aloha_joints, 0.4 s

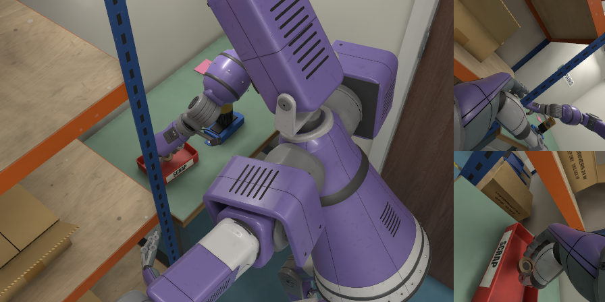R joints 108 38 -116 112 27 -44 38, 503 -67 48, 35 -23 -91, 50 87 -4, 29, tips 15 24 124, 24 67 126, 6 68 125, -10 43 56. L joints 8 113 -66 128 50 76 77, 230 243 230, 4 -100 -3, -100 -4 -8, 96, tips 15 12 123, 21 -106 124, 4 -106 125, -13 -107 122. Torso joints 443. Base. Camera -139 626 1170, 34 -54 -77, -86 -50 -3
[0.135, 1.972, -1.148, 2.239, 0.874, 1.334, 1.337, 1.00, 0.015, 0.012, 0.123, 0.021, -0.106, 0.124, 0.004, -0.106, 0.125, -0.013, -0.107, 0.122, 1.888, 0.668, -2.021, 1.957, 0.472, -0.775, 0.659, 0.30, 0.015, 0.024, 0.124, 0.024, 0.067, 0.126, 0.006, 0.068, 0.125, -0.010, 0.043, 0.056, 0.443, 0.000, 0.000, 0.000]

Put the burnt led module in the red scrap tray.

[0.135, 1.973, -1.148, 2.240, 0.873, 1.335, 1.337, 1.00, 0.015, 0.012, 0.123, 0.021, -0.106, 0.124, 0.004, -0.106, 0.125, -0.013, -0.107, 0.122, 1.850, 0.652, -2.036, 1.920, 0.415, -0.754, 0.691, 0.15, 0.016, 0.036, 0.121, 0.023, 0.061, 0.124, 0.006, 0.061, 0.123, -0.010, 0.043, 0.056, 0.443, 0.000, 0.000, 0.000]
